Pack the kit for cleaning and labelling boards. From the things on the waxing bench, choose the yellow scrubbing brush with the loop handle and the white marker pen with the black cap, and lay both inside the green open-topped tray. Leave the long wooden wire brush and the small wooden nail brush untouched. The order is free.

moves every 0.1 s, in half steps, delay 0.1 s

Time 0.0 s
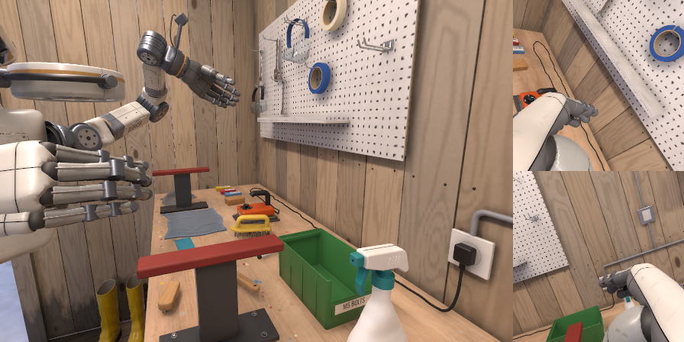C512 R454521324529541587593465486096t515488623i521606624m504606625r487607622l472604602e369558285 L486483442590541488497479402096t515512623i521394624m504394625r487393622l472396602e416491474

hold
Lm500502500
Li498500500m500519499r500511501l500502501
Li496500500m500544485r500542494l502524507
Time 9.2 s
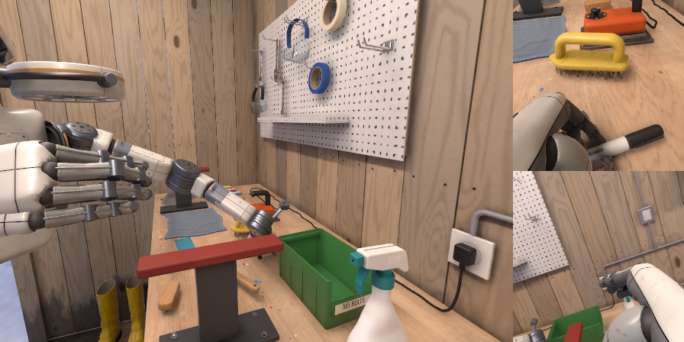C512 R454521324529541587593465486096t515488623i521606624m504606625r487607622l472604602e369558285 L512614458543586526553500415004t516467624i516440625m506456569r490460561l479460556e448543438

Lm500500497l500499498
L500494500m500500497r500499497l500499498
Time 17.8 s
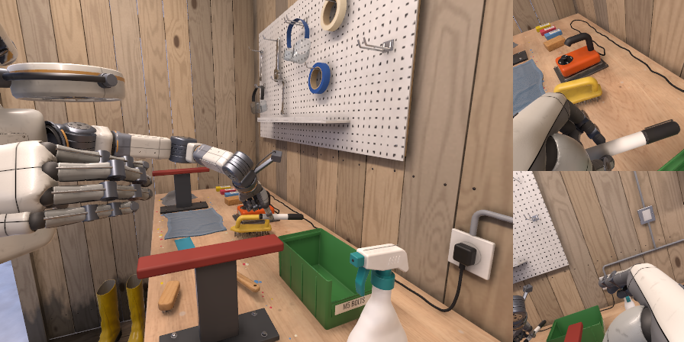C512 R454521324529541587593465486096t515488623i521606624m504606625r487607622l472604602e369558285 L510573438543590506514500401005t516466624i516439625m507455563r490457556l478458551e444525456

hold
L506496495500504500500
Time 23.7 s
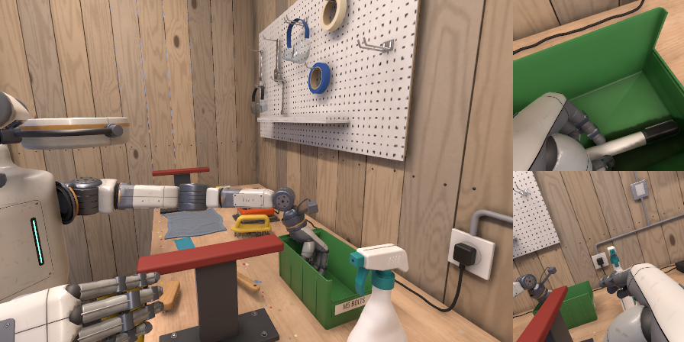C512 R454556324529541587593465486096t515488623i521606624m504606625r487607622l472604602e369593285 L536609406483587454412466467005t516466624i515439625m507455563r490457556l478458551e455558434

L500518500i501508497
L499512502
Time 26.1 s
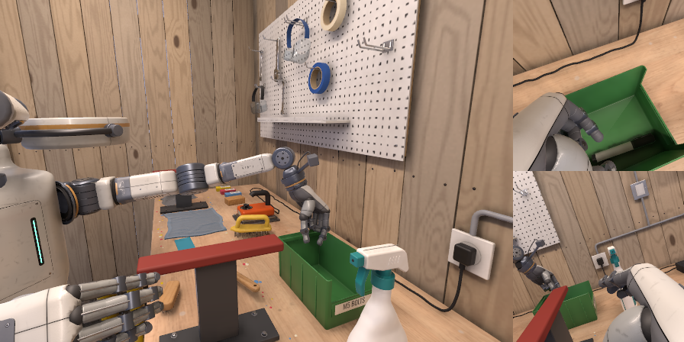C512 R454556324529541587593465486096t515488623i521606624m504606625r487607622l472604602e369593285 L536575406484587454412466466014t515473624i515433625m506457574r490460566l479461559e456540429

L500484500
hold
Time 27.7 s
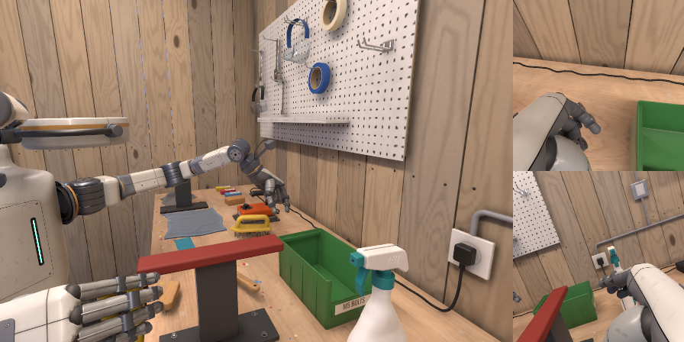C512 R454556324529541587593465486096t515488623i521606624m504606625r487607622l472604602e369593285 L517572448528586458440481422033t515486624i515421625m506456575r490459566l479461560e427548473

L467506570504464491500
L465506569504464491500
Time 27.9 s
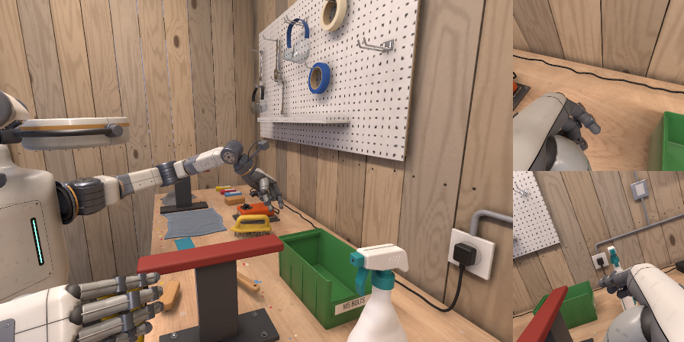C512 R454556324529541587593465486096t515488623i521606624m504606625r487607622l472604602e369593285 L514573456537585463450485415033t515486624i515421625m506456575r490459566l479461560e422548476

L464508570504466491500
L465510573507466490500
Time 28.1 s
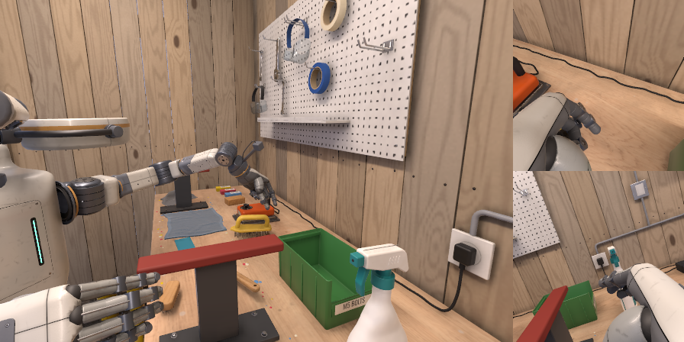C512 R454556324529541587593465486096t515488623i521606624m504606625r487607622l472604602e369593285 L510573464545584470462488408033t515486624i515421625m506456575r490459566l479461560e416547479

L465512573509466491500
L462514576507464493500e461500514
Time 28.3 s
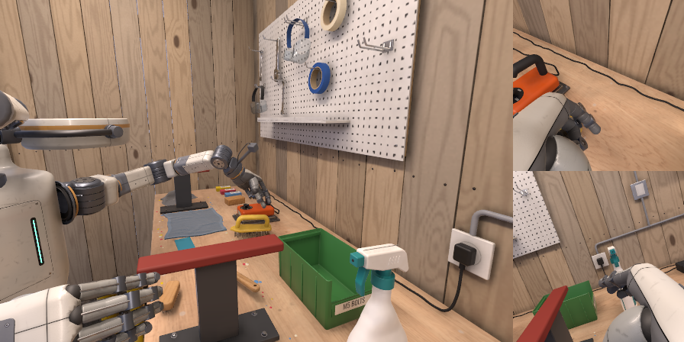C512 R454556324529541587593465486096t515488623i521606624m504606625r487607622l472604602e369593285 L507574472551583479473492404033t515486624i515421625m506456575r490459566l479461560e412547480

L462520581507464493500e462502512
L461526585507466493500
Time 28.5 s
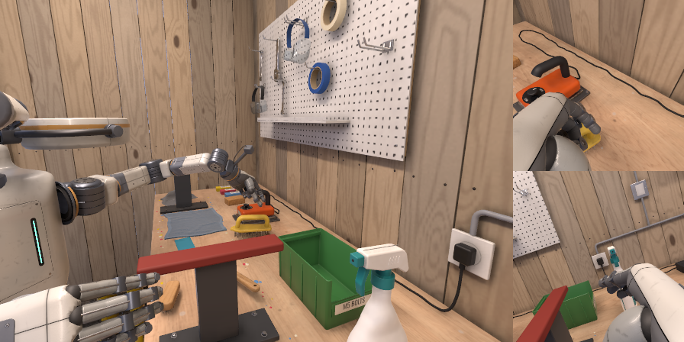C512 R454556324529541587593465486096t515488623i521606624m504606625r487607622l472604602e369593285 L503576481556582488486495401033t515486624i515421625m506456575r490459566l479461560e407547482

L463536582507472493500
L469544567505482496500
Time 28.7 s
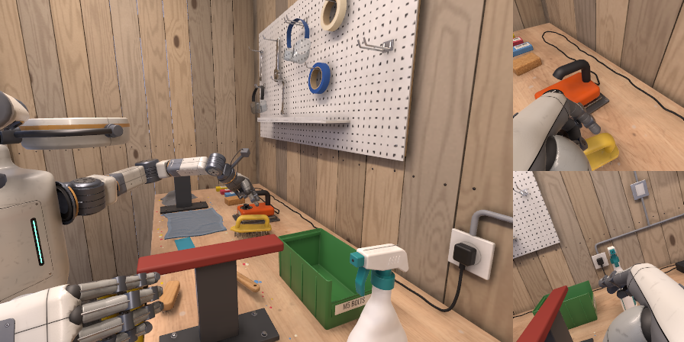C512 R454556324529541587593465486096t515488623i521606624m504606625r487607622l472604602e369593285 L499580491559581497497498400033t515486624i515421625m506456575r490459566l479461560e403546483

L480542545503492500500
L489540526
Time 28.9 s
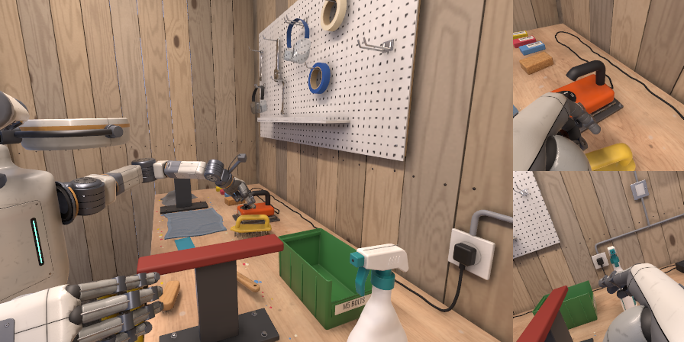C512 R454556324529541587593465486096t515488623i521606624m504606625r487607622l472604602e369593285 L496585496559581500501499400033t515486624i515421625m506456575r490459566l479461560e400546483

L493530513500498500500
hold
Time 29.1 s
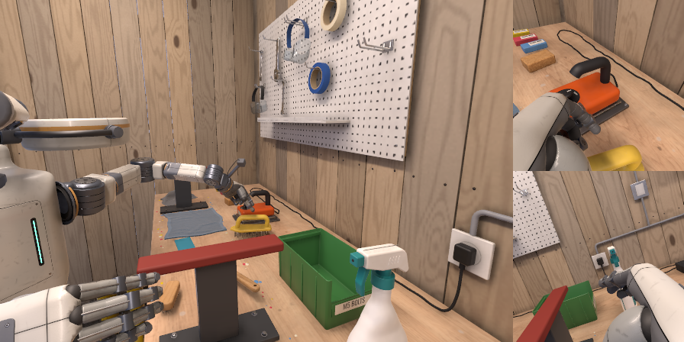C512 R454556324529541587593465486096t515488623i521606624m504606625r487607622l472604602e369593285 L496588498559581500501499400033t515486624i515421625m506456575r490459566l479461560e400545483

hold
L500500500
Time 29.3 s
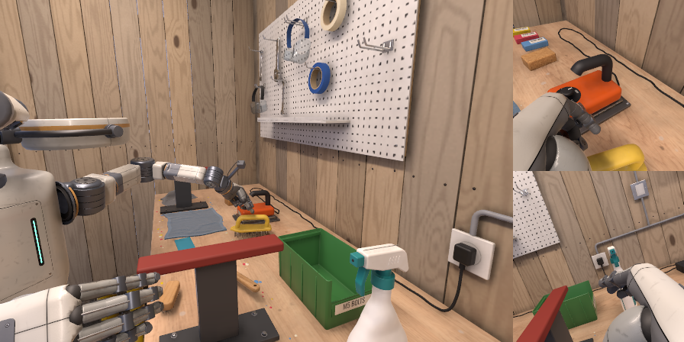C512 R454556324529541587593465486096t515488623i521606624m504606625r487607622l472604602e369593285 L496589498559581500502499400033t515486624i515421625m506456575r490459566l479461560e400545483

hold
L501506498t500497500i500501500
L501514498t501490499i501508500m500500498r500500499l500500499
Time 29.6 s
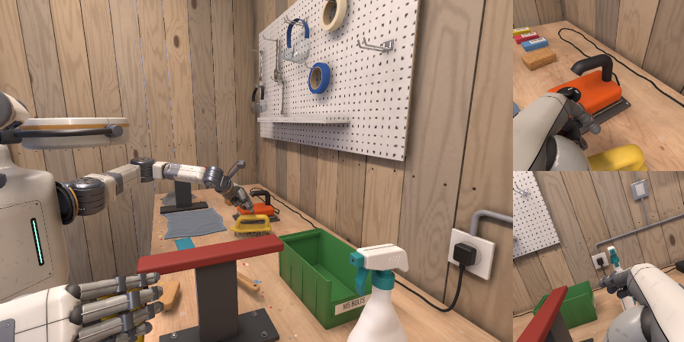C512 R454556324529541587593465486096t515488623i521606624m504606625r487607622l472604602e369593285 L496589498559581500501499400033t515486624i515421625m506456575r490459566l479461560e400545483

L501522498t500497500i500502500m500500499r500501500l500501500
L501530498501500498500t501490499i501509499m500500498r500500499l500500499
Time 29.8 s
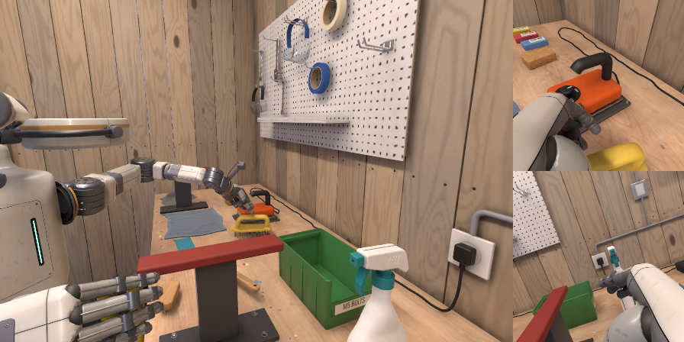C512 R454556324529541587593465486096t515488623i521606624m504606625r487607622l472604602e369593285 L496591498559581500501499400026t515481624i515424625m506456574r490460565l479461559e400545483

L501532498t500502501i500499501m500500501r500500501l500500501
L501528498i500499501
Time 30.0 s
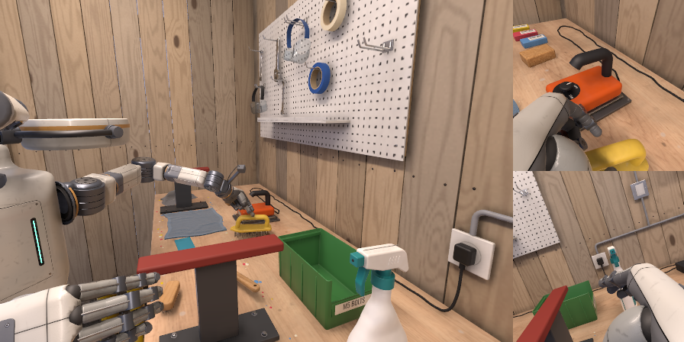C512 R454556324529541587593465486096t515488623i521606624m504606625r487607622l472604602e369593285 L496594498560580501501500400022t515478624i515427625m506456573r490460565l479461559e401545483

L500522500
L499514502
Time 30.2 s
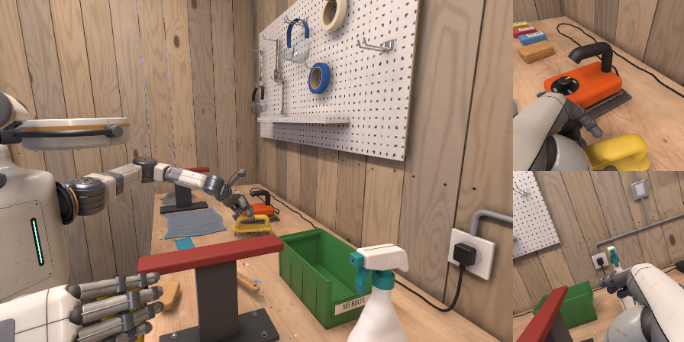C512 R454556324529541587593465486096t515488623i521606624m504606625r487607622l472604602e369593285 L496597498560580501501500400025t515481625i515425626m506456574r490460566l478461560e401545483

L500506500
hold
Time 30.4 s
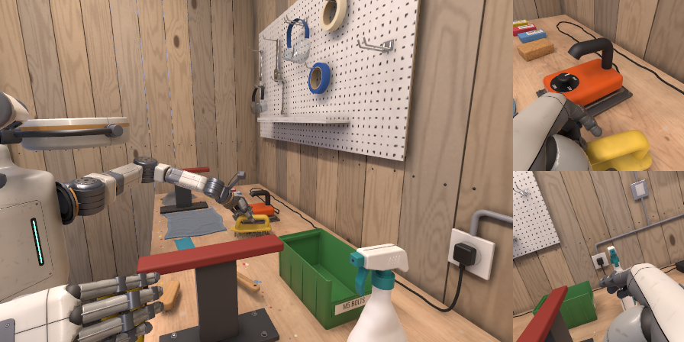C512 R454556324529541587593465486096t515488623i521606624m504606625r487607622l472604602e369593285 L496599498560580501501500400026t515481625i515424626m506456574r490460566l478461560e402545483

L500502500
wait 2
Lt500488500i500512500
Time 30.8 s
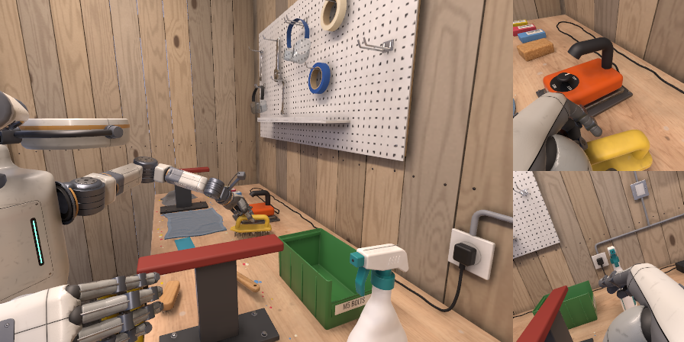C512 R454556324529541587593465486096t515488623i521606624m504606625r487607622l472604602e369593285 L496599498560580501501500400026t515481625i515424626m506456574r490460566l478461560e402545483

Lt500487500i500513500
Lt500496499i500506499
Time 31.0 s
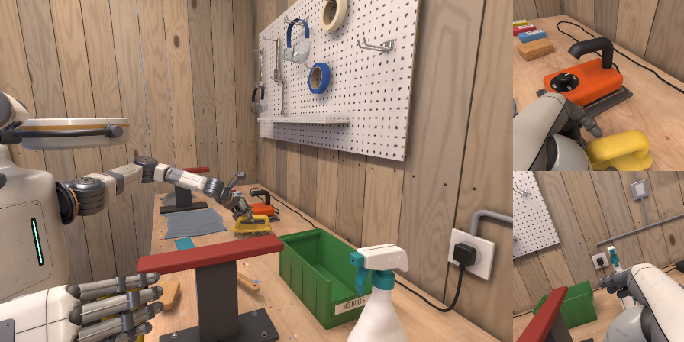C512 R454556324529541587593465486096t515488623i521606624m504606625r487607622l472604602e369593285 L496599498559580501501500400015t515474625i515432626m506456574r490460566l478461560e402545483

Lt500494498i501506498m500500499r500500499l500500499
Lt500491497i501509497m500500497r500500497l501500497
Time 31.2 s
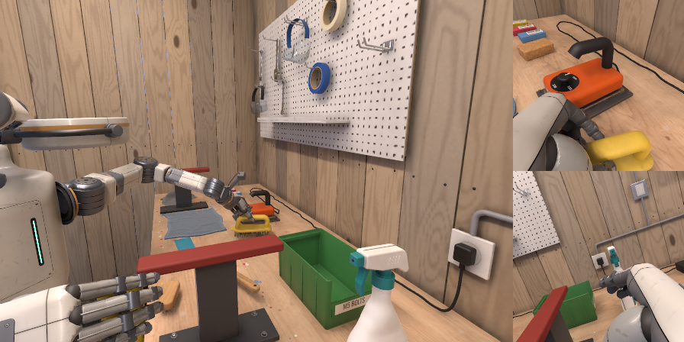C512 R454556324529541587593465486096t515488623i521606624m504606625r487607622l472604602e369593285 L496599498559580501501500400013t515473624i515433625m506456574r490460566l478461560e402545483

Lt501488497i502512497
Li501511497m500500497r500500497
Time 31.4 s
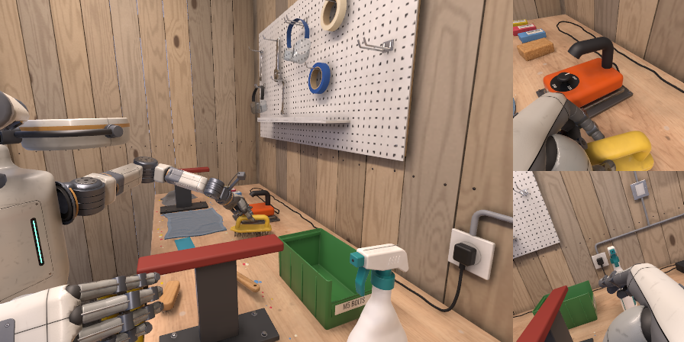C512 R454556324529541587593465486096t515488623i521606624m504606625r487607622l472604602e369593285 L496599498560580501501500400011t515471624i515435625m506456572r490460564l479461558e402545483

Lm500500497r500500497l501499497
Lt500493499i500507499m500500497
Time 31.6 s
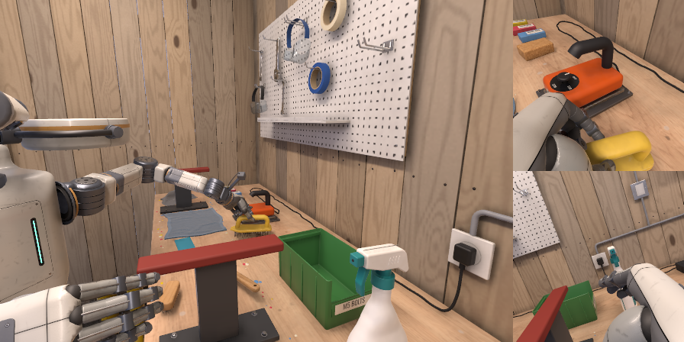C512 R454556324529541587593465486096t515488623i521606624m504606625r487607622l472604602e369593285 L496599498560580501501500400011t515471624i515435625m506456570r490460562l479461557e402545483

Lt500496499i500504499m500500497r500500497
Li501504499m500500497r500500497l500500498
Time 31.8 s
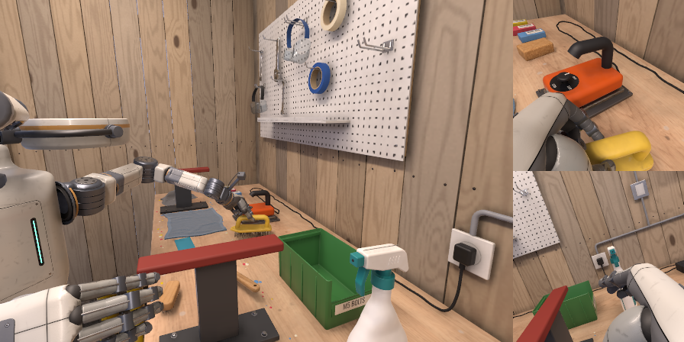C512 R454556324529541587593465486096t515488623i521606624m504606625r487607622l472604602e369593285 L496599498560580501501500400012t515472624i515435625m507456568r490460561l479460555e402545483

L500496500m500500497r500499498
L500484500l500499499e497504500
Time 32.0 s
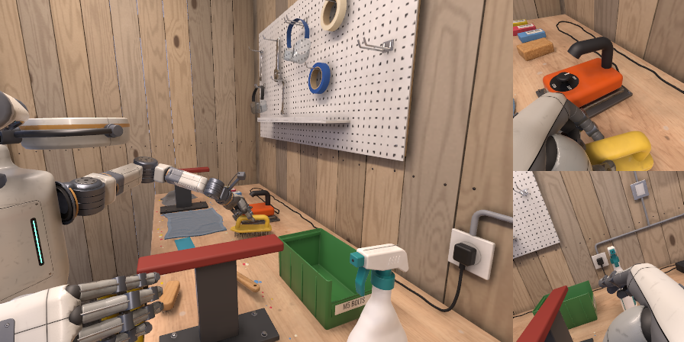C512 R454556324529541587593465486096t515488623i521606624m504606625r487607622l472604602e369593285 L496599498560580501501500400012t515472624i515435625m507456567r490460559l479460554e402545483

L501466498e494504501
L501448496e494502501
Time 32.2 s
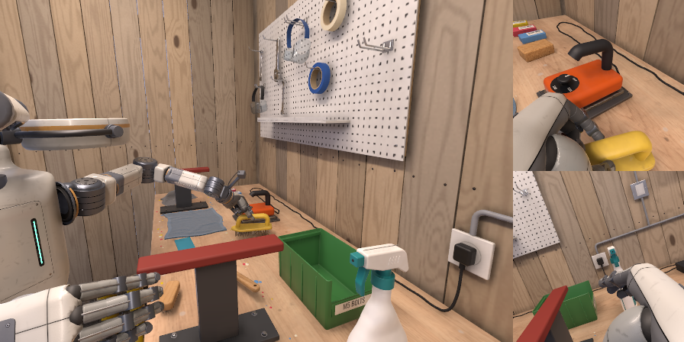C512 R454556324529541587593465486096t515488623i521606624m504606625r487607622l472604602e369593285 L496595498560580501501500400012t515472624i516435625m507456566r490459559l479459553e401546483

L504432491t501494499i500506499r499499499e500502500
L510416483502502501500t502493498i501507498l500500499e508502499
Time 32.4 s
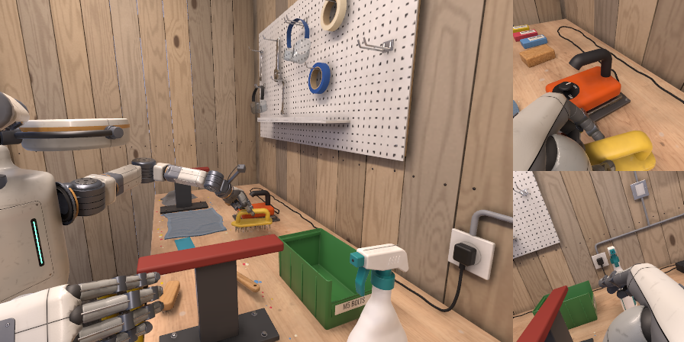C512 R454556324529541587593465486096t515488623i521606624m504606625r487607622l472604602e369593285 L496588497560580501502500400012t515472624i515435625m507456566r490459559l479459553e401546483

L517410470500508500500t502491498i501509498m500499498r500499498e514502498
L522410459500516500500t501490498i501510497r500499498l500499498e520504497
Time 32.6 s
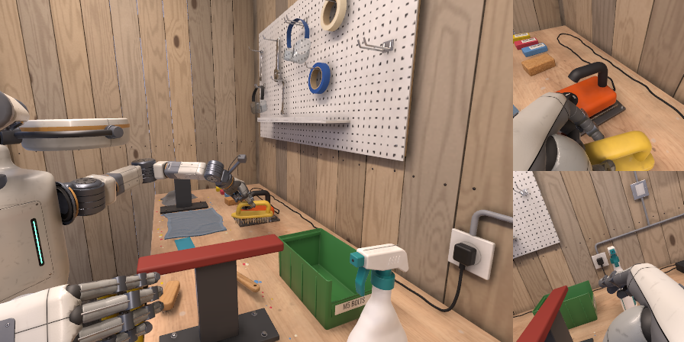C512 R454556324529541587593465486096t515488623i521606624m504606625r487607622l472604602e369593285 L498578494559580499499500400011t515472624i515435625m507456565r490458558l478459553e402546483

L528420451500524500500t501489497i502511497m500499498
L535428441500528500500t501488497i502512497
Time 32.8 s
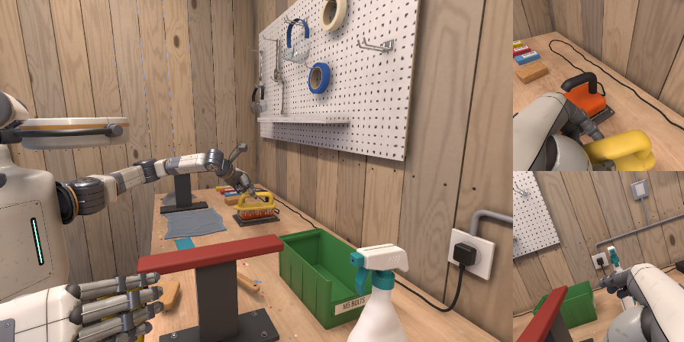C512 R454556324529541587593465486096t515488623i521606624m504606625r487607622l472604602e369593285 L501569488559581494490500400011t515471624i515435625m507455564r490458557l478458552e405547482

L539440432500530500500r500499499
L543452423501532498500t501488497i501513496
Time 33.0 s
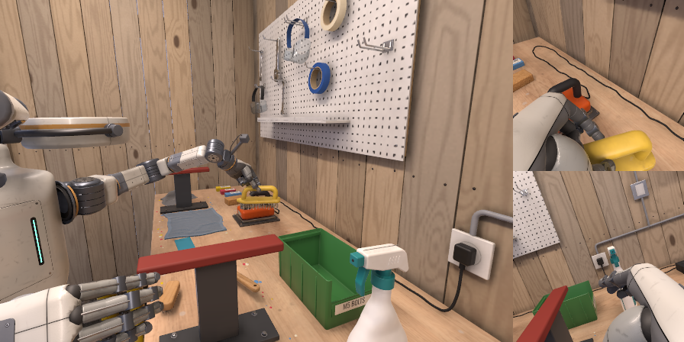C512 R454556324529541587593465486096t515488623i521606624m504606625r487607622l472604602e369593285 L505562480558581488479500402011t515471624i516435625m507455563r490457556l478458551e410547481

L544464421501534498500
L547472421500534500500
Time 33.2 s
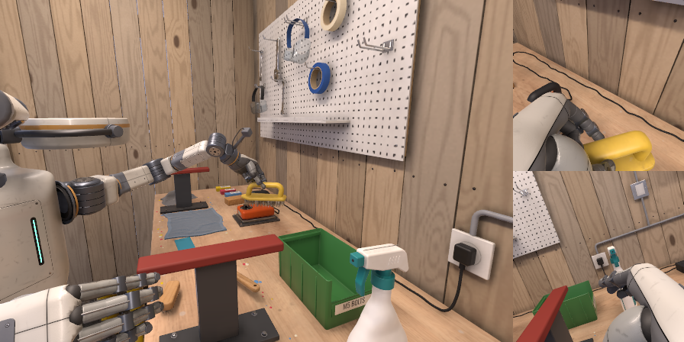C512 R454556324529541587593465486096t515488623i521606624m504606625r487607622l472604602e369593285 L510558471556581481467501406011t515471624i515435625m507455563r490457556l478458551e415547479

L547480421498534499500
L548486419500536497500
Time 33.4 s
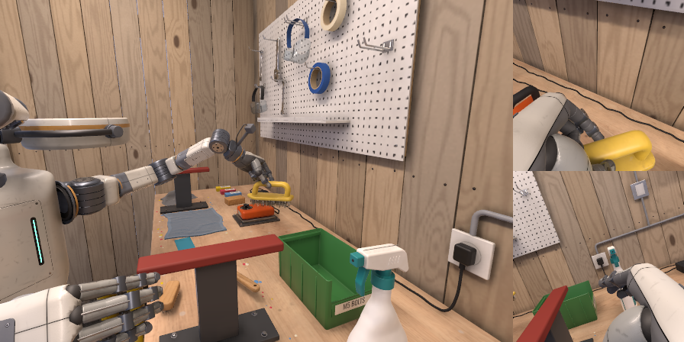C512 R454556324529541587593465486096t515488623i521606624m504606625r487607622l472604602e369593285 L515556462553581473455500411011t515471624i515435625m507455563r490457556l478458551e421547477

L545492419501536498500
L547494418500534500500
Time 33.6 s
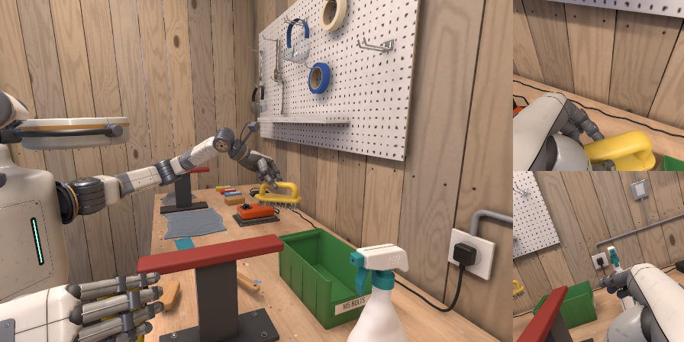C512 R454556324529541587593465486096t515488623i521606624m504606625r487607622l472604602e369593285 L520555453549581467443501418011t515471624i515435625m507455563r490457556l478458551e425547474

L548496419500534500500
L551498416498536499500
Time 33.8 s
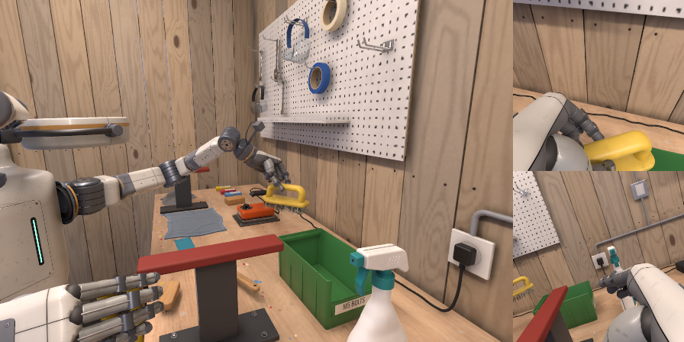C512 R454556324529541587593465486096t515488623i521606624m504606625r487607622l472604602e369593285 L525555444544581461433500426011t515471624i515435625m507455563r490457556l478458551e431547470

L550502413498536499500
L550504413501534498500
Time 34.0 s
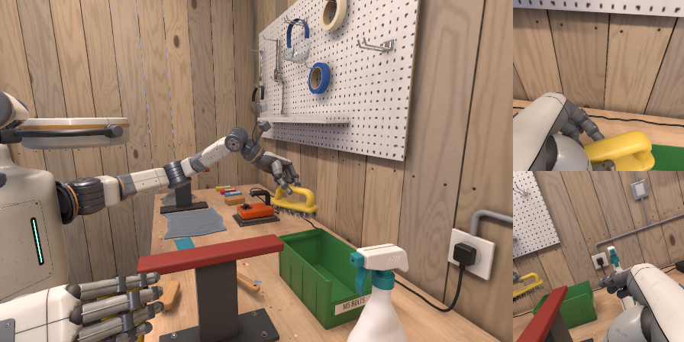C512 R454556324529541587593465486096t515488623i521606624m504606625r487607622l472604602e369593285 L530555434538581454423500436011t515471624i515435625m507455563r490457556l478458551e437548465

L551506416501530498500
L550508413498530499500
